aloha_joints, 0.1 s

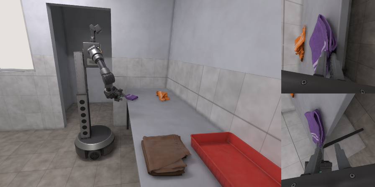R joints 32 47 -117 95 41 -4 -44, 369 -190 55, 59 66 -46, -31 -34 -89, 30. L joints 24 5 -109 68 56 -35 -44, 436 -46 32, 83 -36 -43, -40 17 -90, 9. Torso joints 935. Base. Camera 186 -1798 638, 25 92 -30, 97 -24 4
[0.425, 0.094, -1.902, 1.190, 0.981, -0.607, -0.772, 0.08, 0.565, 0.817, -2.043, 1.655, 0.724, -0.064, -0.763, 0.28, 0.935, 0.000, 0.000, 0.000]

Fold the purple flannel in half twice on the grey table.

[0.479, 0.133, -1.888, 1.353, 0.955, -0.738, -0.833, 0.04, 0.565, 0.816, -2.042, 1.654, 0.724, -0.064, -0.763, 0.28, 0.935, 0.000, 0.000, 0.000]
